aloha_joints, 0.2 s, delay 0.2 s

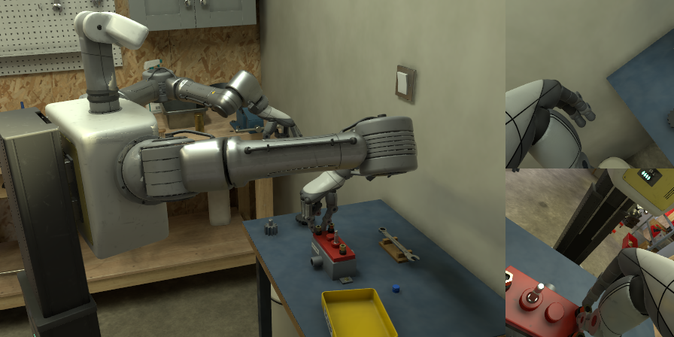R joints 85 56 -99 91 -48 80 59, 499 -171 83, 1 1 -100, -93 36 0, 0, tips 17 38 134, 18 62 136, 7 47 73, -11 44 64. L joints 73 61 -67 130 55 -74 70, 605 127 182, 0 0 -100, -95 31 0, 67, tips 12 -9 134, 26 -92 136, 6 -93 136, -11 -44 71. Torso joints 706. Base. Camera -232 -1016 692, 50 78 -37, 83 -55 -4
[1.267, 1.072, -1.170, 2.261, 0.954, -1.295, 1.218, 0.64, 0.012, -0.009, 0.134, 0.026, -0.092, 0.136, 0.006, -0.093, 0.136, -0.011, -0.044, 0.071, 1.482, 0.980, -1.729, 1.581, -0.829, 1.397, 1.022, 0.00, 0.017, 0.038, 0.134, 0.018, 0.062, 0.136, 0.007, 0.047, 0.073, -0.011, 0.044, 0.064, 0.706, 0.000, 0.000, 0.000]

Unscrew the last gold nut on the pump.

[1.268, 1.073, -1.169, 2.261, 0.957, -1.295, 1.217, 0.64, 0.012, -0.009, 0.134, 0.026, -0.092, 0.136, 0.006, -0.093, 0.136, -0.011, -0.044, 0.071, 1.593, 0.796, -1.765, 1.572, -1.127, 1.707, 0.423, 0.00, 0.018, 0.054, 0.128, 0.020, 0.045, 0.129, 0.007, 0.047, 0.069, -0.011, 0.045, 0.061, 0.705, 0.000, 0.000, 0.000]
